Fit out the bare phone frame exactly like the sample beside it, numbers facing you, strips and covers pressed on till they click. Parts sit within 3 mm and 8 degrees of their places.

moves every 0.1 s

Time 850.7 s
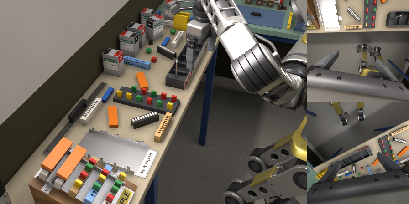C540 R559642539500600500441500419110e623601569 L542642472500600500559500581110e559604404

hold
R500497500 L500497500
R500490500e500491500 L500490500e500491500
R500482500e500482500 L500482500e500482500
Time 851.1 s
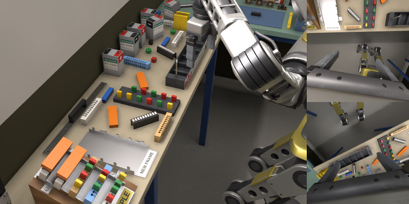C540 R559639539500600500441500419110e623600569 L542639472500600500559500580110e559602404

R500477500e500477500 L500477500e500477500
R500476500e500478499 L500476500e501477500
R500478500e500479500 L500478500e500479500
R500484500e500480502 L500484500e499481499
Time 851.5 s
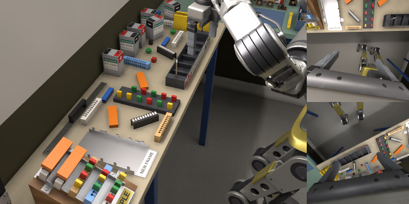C540 R559629539500600500441500419110e623590569 L542629472500600500559500580110e560592404

R500493500e500488502 L500493500
hold
hold
L500499500
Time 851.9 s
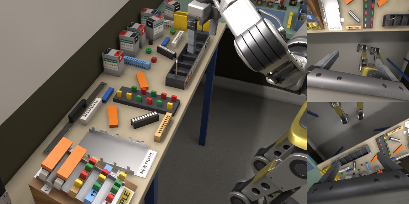C540 R559628539500600500441500419110e623587570 L542628472500600500559500581110e559590404

hold
hold
B501500504
B503500513
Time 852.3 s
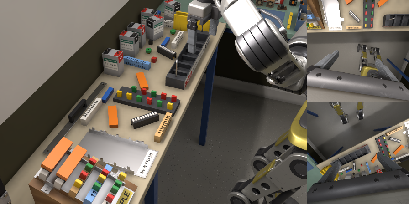C540 R558628539500600500442500419110e622587570 L542628471500600500559500581110e559590404

B506500524
B509500534
R499500499 L499500499 B512501543
B514501551
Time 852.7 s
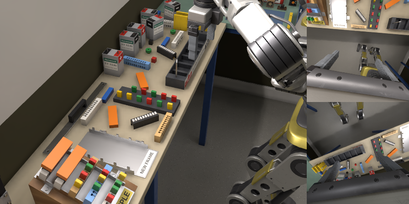C540 R549628531500600500451500413110e611587569 L540628462500600500549500587110e564590398

L500500499 B515501559
B517501565
B519501571
B520501575
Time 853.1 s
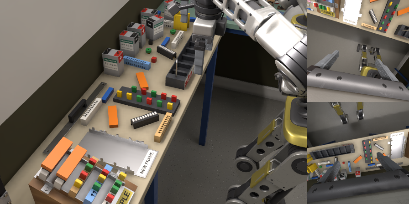C540 R534628515500600500469500405110e589587565 L540628446500600500531500595110e576590388

B520501578
L500500499 B521502580
B521502581
R499500499 B521502580
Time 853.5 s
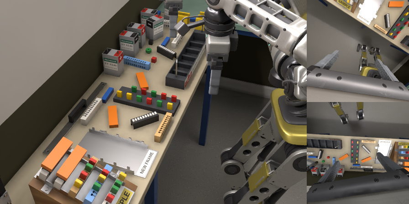C540 R522628493500600500493500400110e563587554 L543628427500600500507500600110e592590380

B520501577
B519501573
B518501569
B516501563
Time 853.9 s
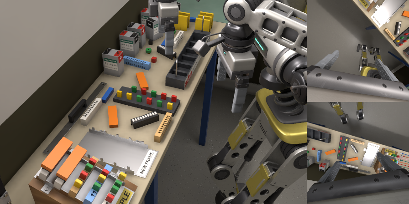C540 R515628470500600500515500401110e541587539 L551628411500600500485500599110e609590375

B515501556
R501500501 B513501548
L500500501 B510500539
B507500529
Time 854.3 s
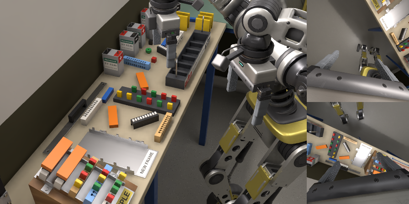C540 R514628456500600500528500404110e529587526 L557628402500600500472500596110e621590375

R500499501 B505500520
B503500510
R499500501 L499500500
hold
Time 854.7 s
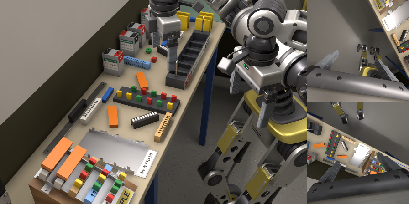C540 R513628454500600500531500405110e526587523 L558628400500600500470500595110e623590375

hold
L500500500
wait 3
R499501500500501500500
R494502500499505500500
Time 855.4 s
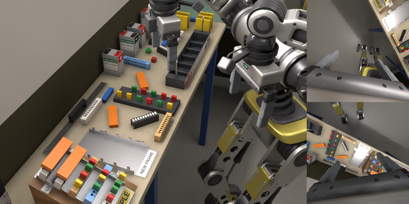C540 R513628454500600500530500405110e526587523 L558628401500600500470500595110e623590375

R487506500498510499500e493507502
R478510501497517499500e487513504
R470515502496524499500e483518505
R463520504496530498500e482522507
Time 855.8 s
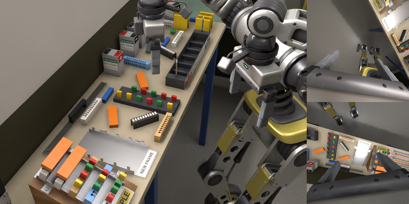C540 R504632454501600496506496400110e521592525 L558628400500600500470500595110e623590375

R457526507496535497500e480526508
R452532511496540497500e479530510
R449539516497543496500e480533512
R449545521498546496500e481535513
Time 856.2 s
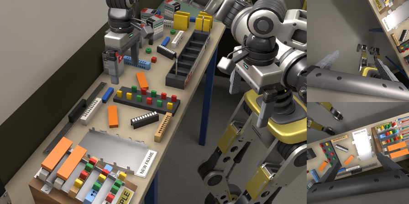C540 R484646459502599490450492414110e513605529 L558628400500600500470500595110e623590375

R450550526500548496500e483537514
R453554531501548496500e486538516
R457556536502546496500e488539515
R463556539504544497500e492536515
